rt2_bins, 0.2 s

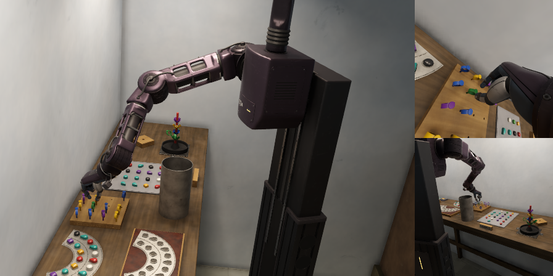R 559 -112 926, -11 -18 -98, 85 -53 0, 6, tips 13 26 105, 13 53 105, 6 36 62, -9 34 55, -19 34 49. Base. Camera 683 1199 1740, -32 -86 -41, -95 31 10

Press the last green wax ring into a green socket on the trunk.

0 128 128 128 128 128 128 236 128 128 128 128 128 128 128 128 128 128 128 128 128 128 128 128 128 128
